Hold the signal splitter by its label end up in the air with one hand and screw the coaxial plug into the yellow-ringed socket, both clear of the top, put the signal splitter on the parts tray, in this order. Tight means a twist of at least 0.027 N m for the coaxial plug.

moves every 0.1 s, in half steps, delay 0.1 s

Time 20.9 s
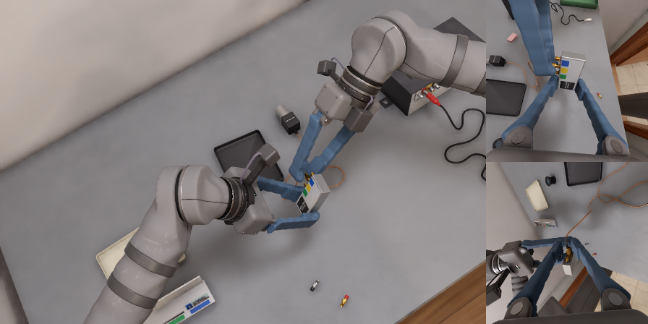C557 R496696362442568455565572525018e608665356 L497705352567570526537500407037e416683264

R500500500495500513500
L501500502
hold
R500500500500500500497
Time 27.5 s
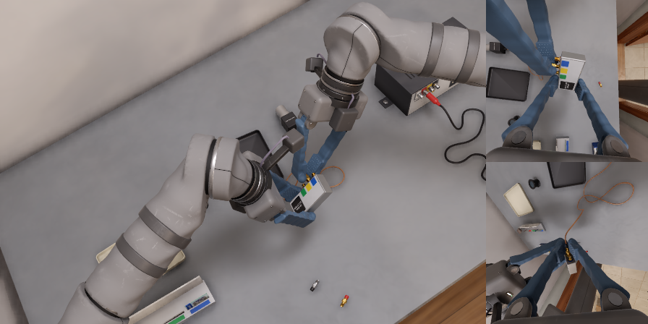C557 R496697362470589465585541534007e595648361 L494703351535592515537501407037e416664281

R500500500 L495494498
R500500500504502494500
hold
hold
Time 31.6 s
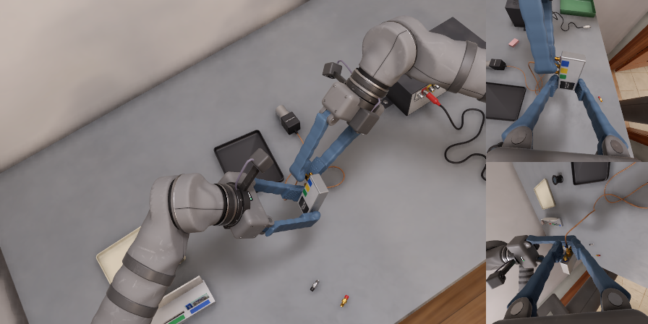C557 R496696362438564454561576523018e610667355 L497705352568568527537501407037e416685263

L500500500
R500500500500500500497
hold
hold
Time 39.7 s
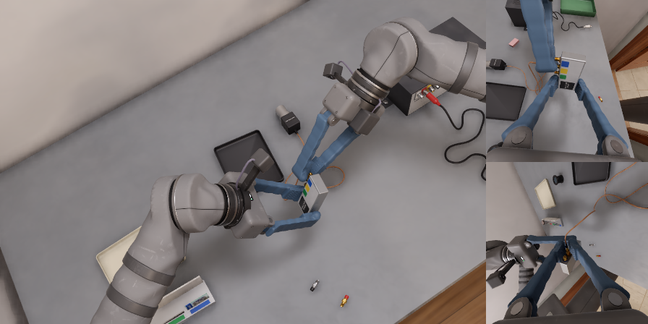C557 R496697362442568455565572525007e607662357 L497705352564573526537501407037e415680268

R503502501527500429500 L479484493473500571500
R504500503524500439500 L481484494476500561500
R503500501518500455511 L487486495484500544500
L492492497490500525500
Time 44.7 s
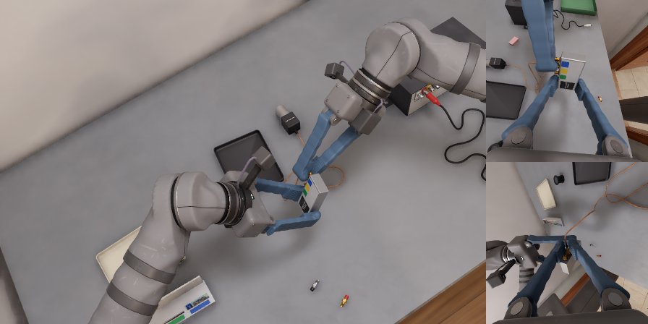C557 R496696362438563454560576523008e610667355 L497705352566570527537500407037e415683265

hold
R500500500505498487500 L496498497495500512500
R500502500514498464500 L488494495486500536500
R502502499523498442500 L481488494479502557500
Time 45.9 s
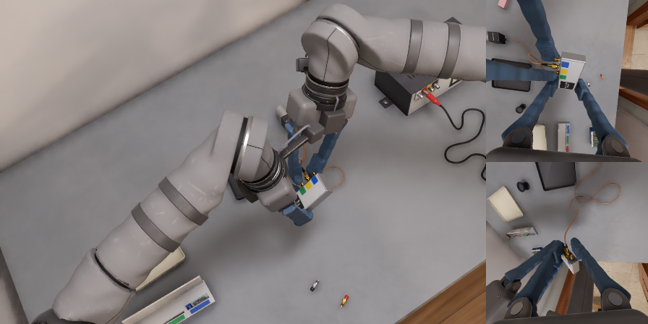C557 R497697362477592468588534534018e592645361 L493702351525596511537501407037e418658287

hold
R499500498495500513500 L503504501505500487500
R497500499486500536500 L511512504514500464500
R497500499477500558500 L517516507521500443500
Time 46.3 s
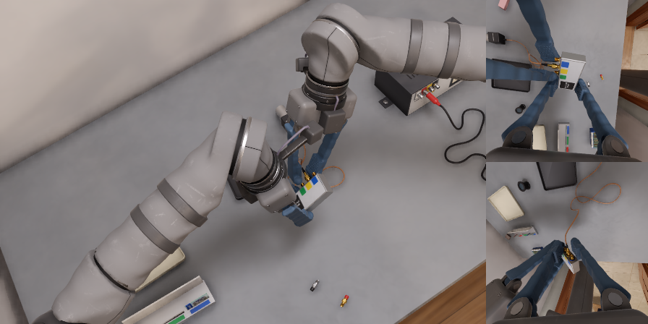C557 R496697362472590466586539534018e595647361 L494702351531594513537501407037e417661284

R497498499472500570500 L521518507528500430500
R497496499474502566500 L520514508527498433500
R498496501479502553500 L514510506521498447500
R499496503486502536489 L507504505515498466500
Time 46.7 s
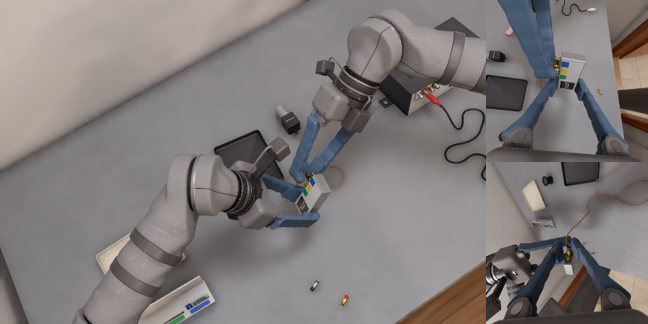C557 R496697362444570456566570526018e608663356 L497705352561575524537500407037e415679268

R501498502
hold
hold
hold
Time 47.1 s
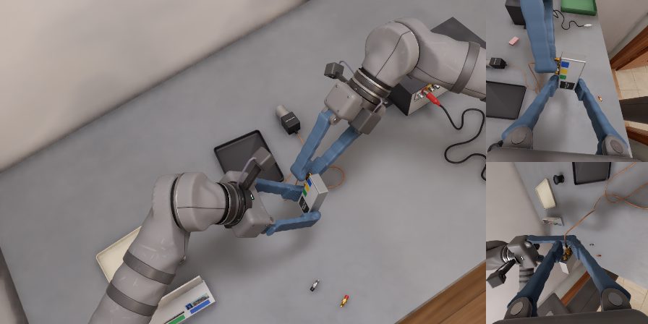C557 R496696362438563454560576523007e610666355 L497705352566570527537500407037e415683264

R500500500500500500497
L500500500
hold
R500502500505500487500 L496498497495500512500
R500502500514500464500 L488494495486500536500
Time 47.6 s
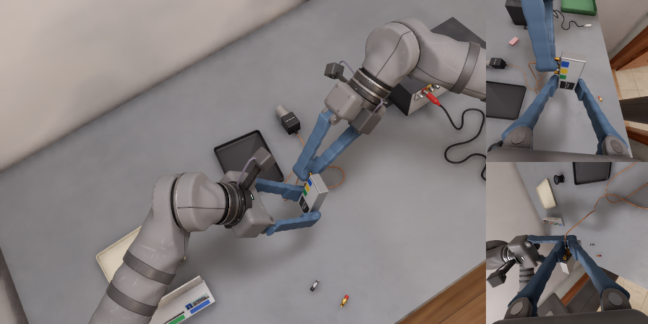C557 R496696362438563454560576523007e610666355 L497705352566570527537501407037e415682265

R502502499523500442500 L481488494477500558500
R503502501527500429500 L479484493473502571500
R503502501527500433500 L479482494474502566500
R501502502523500447500 L484484495481500552500
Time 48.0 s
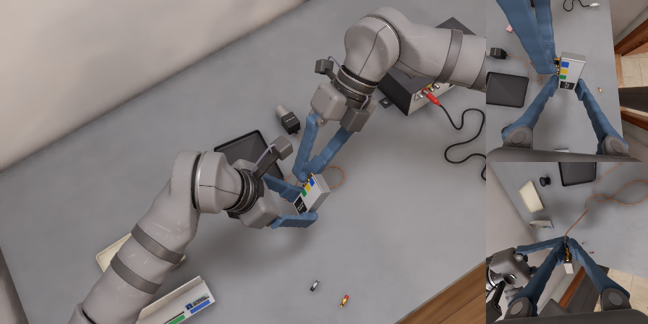C557 R496697362460583461579553531007e599651360 L495704351543589518537501407037e416666280

R501502502515500466511 L489488496487500533500
hold
hold
hold
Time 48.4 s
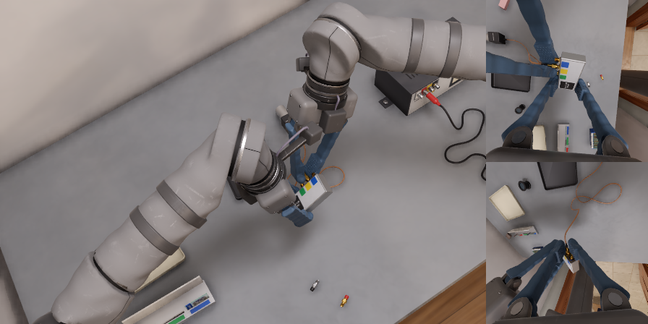C557 R497697362477592468587534534008e592644361 L493702351525596511537501407037e418658286

R500500500502502499500
hold
R499498498495500513500 L504504503505500487500
R496498497486500536500 L511510504514500464500
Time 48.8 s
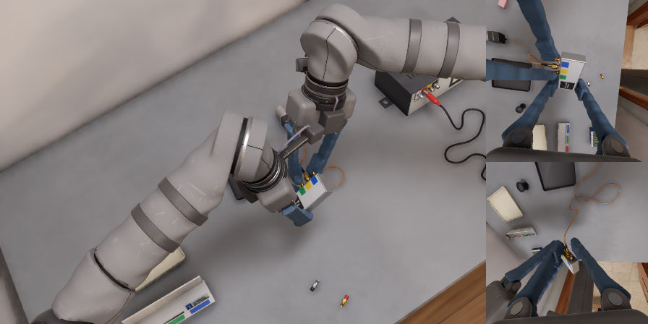C557 R497697362477592469588534534018e592645361 L493702351525596511537501407037e418658286

R496498497477500558500e583598479 L517516507521500443500
R496498497472500570500 L521518507528500430500
R498496501473500567500 L520514508527500433500e495624391
R499498503479500553500 L514510506521498447500
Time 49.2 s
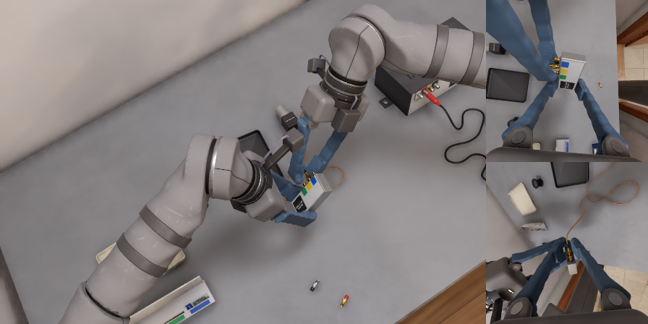C557 R496697362452578459574561529018e605660358 L496704351552583520536500407037e415676271

R499498503485502534500 L507506505515498466500
hold
R500500500497502508500
hold
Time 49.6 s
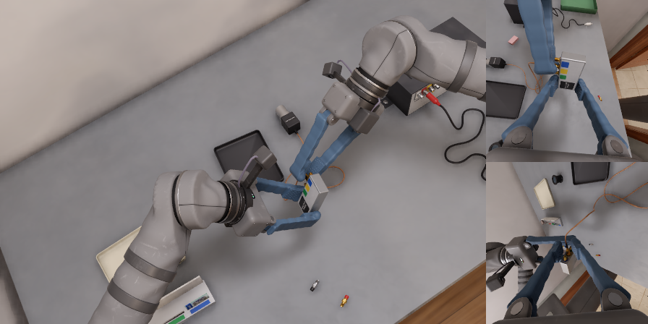C557 R496696362439564454561576523018e610667355 L497705352566570527537500407037e416683264

hold
hold
R500500500500500500489
hold
hold
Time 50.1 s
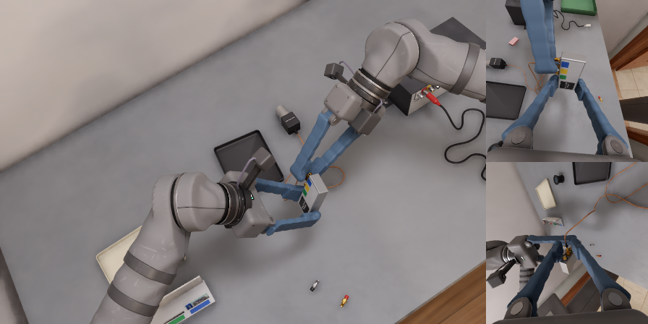C557 R496696362438563454560576523018e610667355 L497705352566570527537501407037e416684264

hold
hold
R500500500500500500497
R500500500500500496500 L499498498497500504500
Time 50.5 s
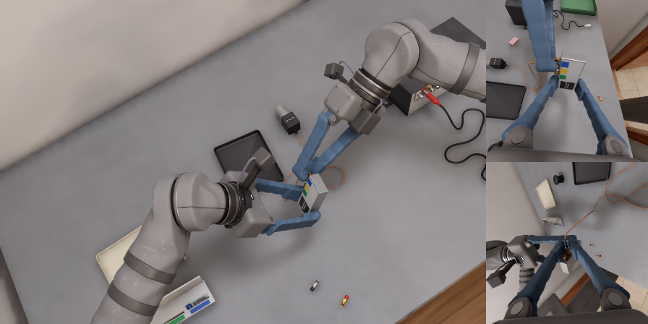C557 R496696362438563454560576523007e610667355 L497705352566570527537501407037e416684264

R500502500508498476500 L494496496490500525500
R502502499517498454500 L486490494480500550500
R503502501526500436500 L479484493474500569500
R503502501530500430500 L478482491472502574500
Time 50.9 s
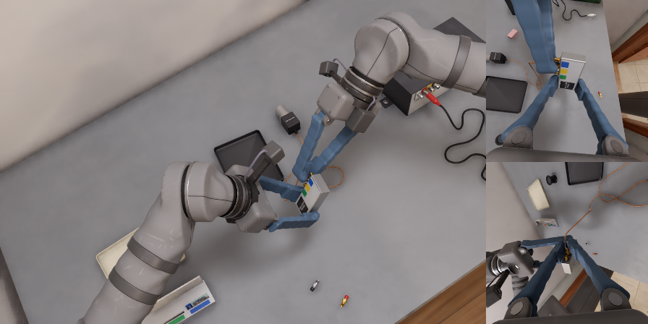C557 R496697362452577458573562528007e604658358 L496704351551584521537500407037e415674273

R502502504526502440500 L481482494476502561500
R501500502518502455511 L485486496484500544500
R501500502510502475500
L497496499496500511500
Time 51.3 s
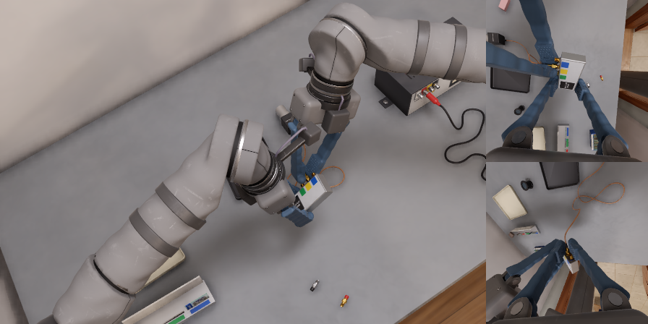C557 R497697362476591468587535534008e593646361 L493702350525596511537501407037e419658287

hold
R500500500499500503500 L500500500501500497500
R497500499492500524500 L508506503508500476500
R496500497483500546500 L513512505519500453500
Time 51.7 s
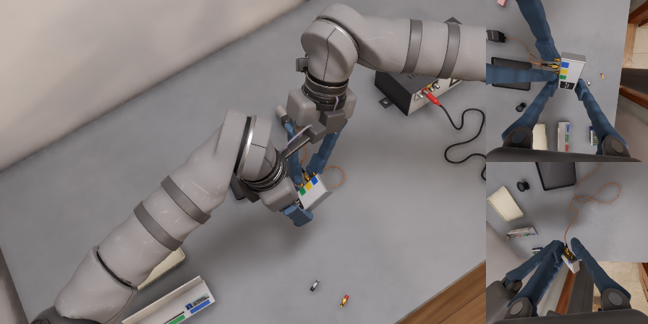C557 R496697362474591467587536534018e593646361 L493702351526596511537501407037e418659286

R496498497474500566500 L520518508526500434500
R497496499472500570500 L521516507529500428500
R498496501476500561500 L517512507525500441500
R499496503484502544489 L512508505519498457500
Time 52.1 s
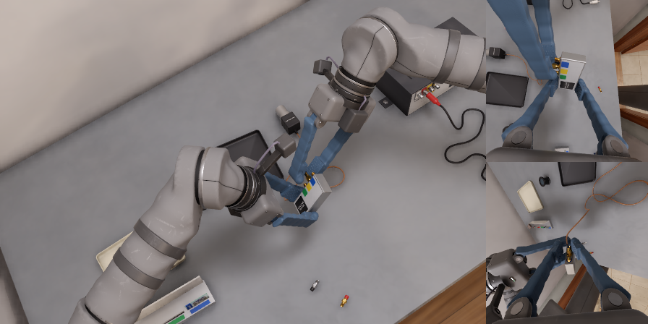C557 R496697362446572456569568527018e607661357 L496705352557579523537500407037e415678270

R499498503490502525500 L504502505511498477500
hold
R500500500
L500500500
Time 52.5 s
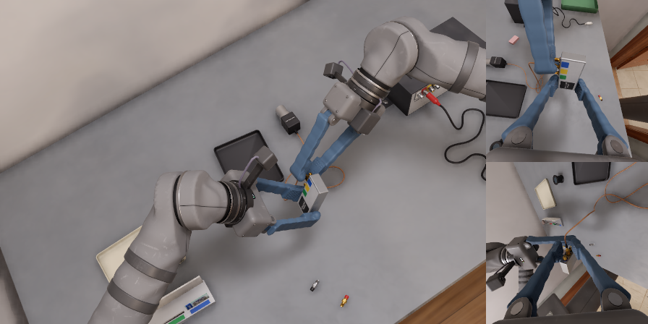C557 R496696362438564454561576523008e610666355 L497705352565571527537501407037e415683265

hold
R500500500500500500497
hold
R500500500501500497500 L500500500499500503500
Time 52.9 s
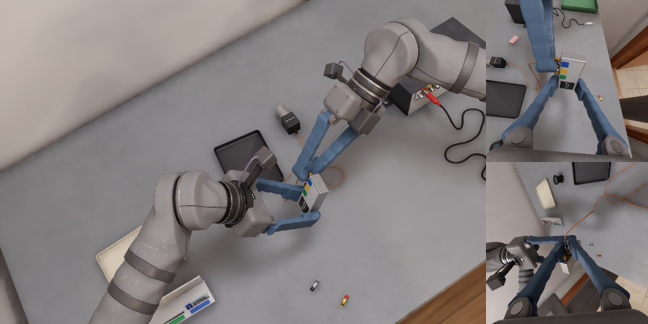C557 R496696362438564454561576523007e610666355 L497705352565571527537501407037e415683265

R502502499509500478500 L494496496491500522500
R502502499517498454500 L486492494482500545500
R503502501526498434500 L479484493474500564500
R503502501527500429500 L476482492472502570500
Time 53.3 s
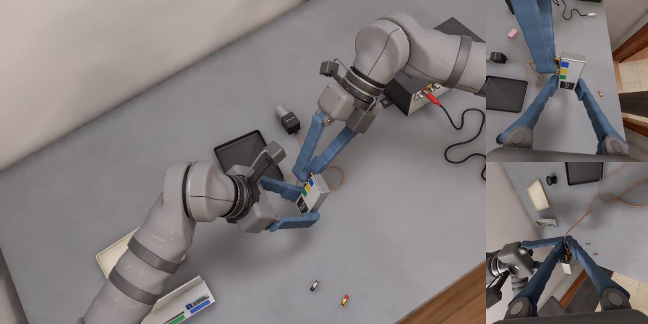C557 R496697362452577458573562529007e604658358 L495704351550584521538501407037e415674273

R504502503525502441500 L481482494476502561500
R503500501519502457511 L487486495484500544500
R501500502512502474500 L493492499490500525500
hold
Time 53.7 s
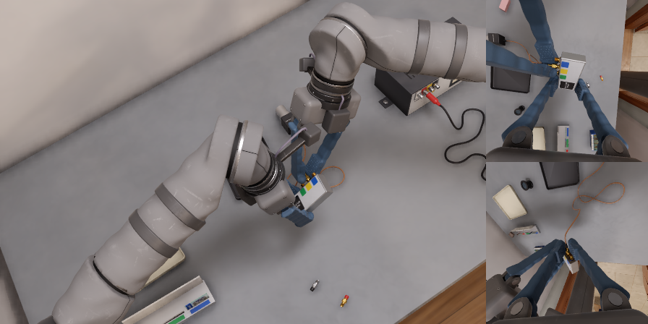C557 R497697362475591468587535534008e593645361 L493702350525596511537501407037e418658286

hold
R500500500499500503500 L500500500501500497500
R499500498490500525500 L507506501509500478500
R496500497481500547500 L513514505519500453500
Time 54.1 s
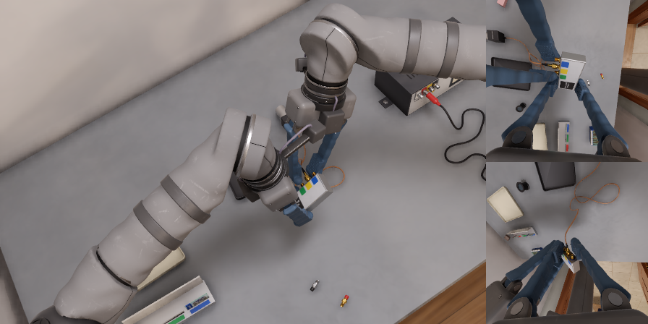C557 R496697362475591468587536534018e593645361 L493702351526596511537501407037e418659286

R496500497474500566500 L520518508526500434500
R497496499473500571500 L520518508529500428500
R498496501476500561500 L517512507525498441500
R499496503482502545489 L512508505519498457500
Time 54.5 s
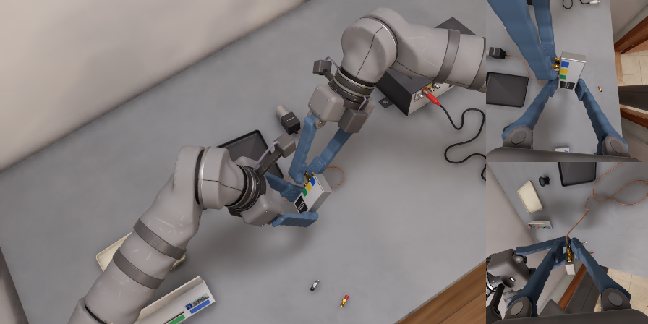C557 R496697362446572456568568527018e607661357 L496705352557579523537500407037e415677270

L506502504510498475500
hold
R500500500
R500500500499500503497
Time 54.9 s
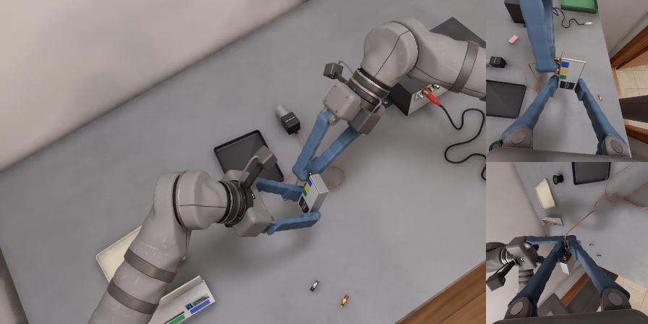C557 R496696362438564454561576523008e610666355 L497705352565571526537500407037e415683265

hold
R500500500501500497500e496502500 L498500501500500504500
R502502499510500475500e476470514 L492496497492500524500
R502502499519498453500 L486490494483500546500
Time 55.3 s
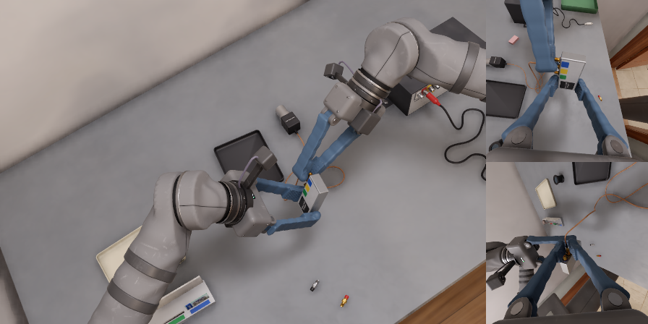C557 R496697362440565454562574524007e609666355 L497705352563573526537501407037e415681266

R503502501526498434500 L480484492474500564500
R503502501527500429500 L479482493472502570500
R504502503524502439500 L482484495475502559500
R503502501519502457511 L487486495484502544500
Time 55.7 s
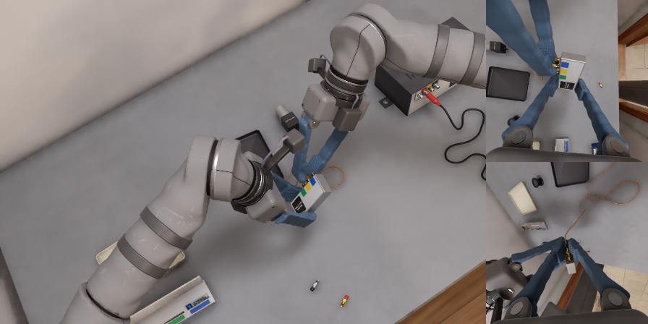C557 R496697362467587464583545533007e597650361 L494703351534593514537501407037e417663282

R501502502512502474500 L492492497490500525500
hold
R500500500
hold
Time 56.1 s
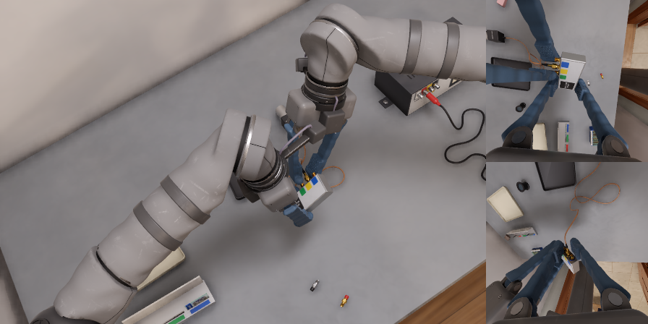C557 R496697362477592469588533534018e592645361 L493702350524597510537501407037e419657287

hold
R500500500498500505500 L501500502503500496500
R497500499490500525500 L508506503511500477500
R496500497481500547500 L513514505519500453500
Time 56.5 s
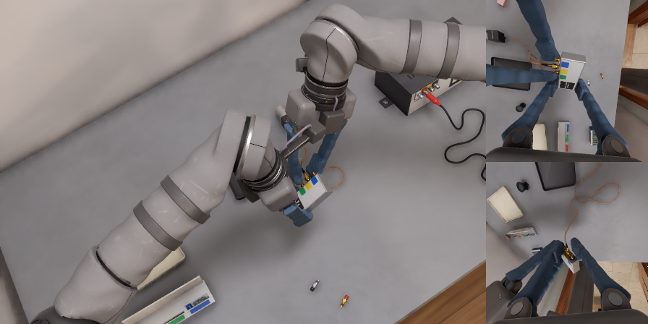C557 R496697362475591468587536534018e593646361 L493702351526596512537501407037e418659286

R496498497474500566500 L519518506526500434500
R497496499473500571500 L520516508527500429500
R498496501476500561500 L517512507524500439500
R499498503484500544500 L512508505519498457500
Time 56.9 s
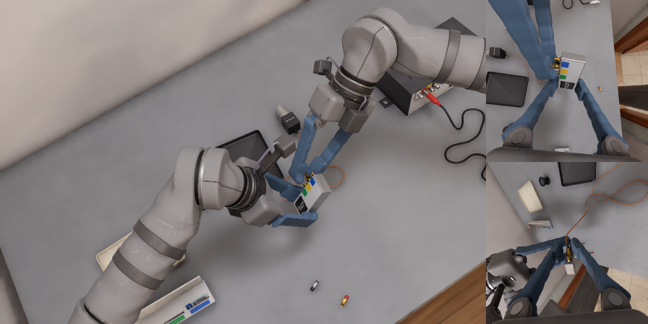C557 R496697362446572456568568527018e607662357 L496705352557579523537500407037e415677270

R499498503490502525500 L506504504510498475500
hold
hold
hold
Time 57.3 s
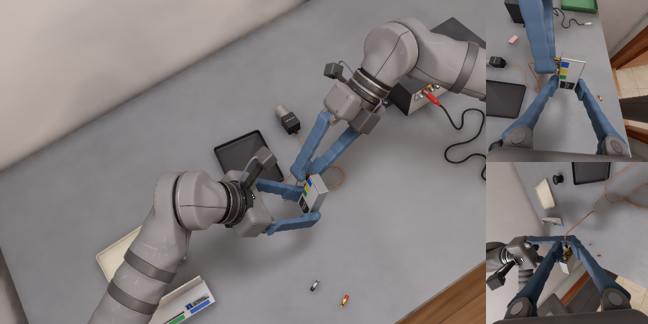C557 R496696362438564454561576523018e610666355 L497705352565571526537500407037e415683265

hold
R500500500500500500489
hold
hold
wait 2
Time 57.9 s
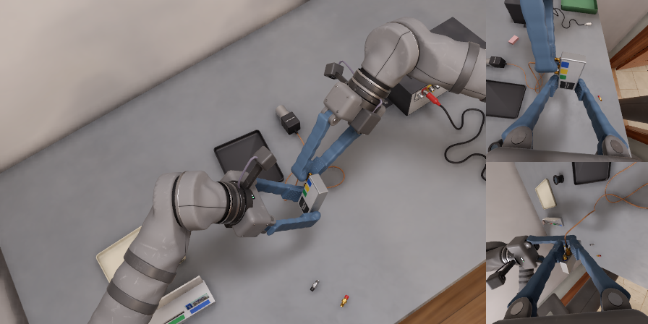C557 R496696362438564454561576523007e610666355 L497705352565571526537500407037e415683265

R499500498500500500497
hold
hold
R500502500505498488500 L497498499495502513500
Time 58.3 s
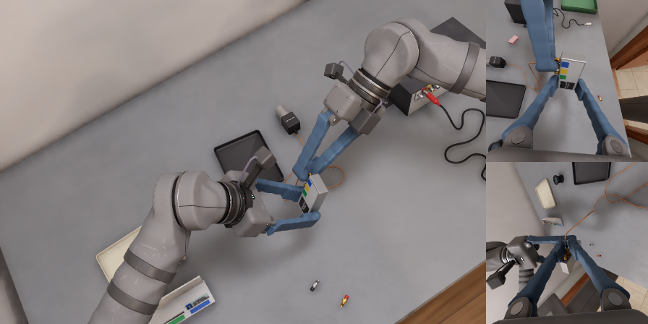C557 R496696362438564454561576523007e610666355 L497705352565571526537500407037e415683265

R502502499514498464500 L489494496485502538500
R502502499521500443500 L481486494478502560500
R502502499528500430500 L478482491471502572500
R503502501527502433500 L479482493473502567500
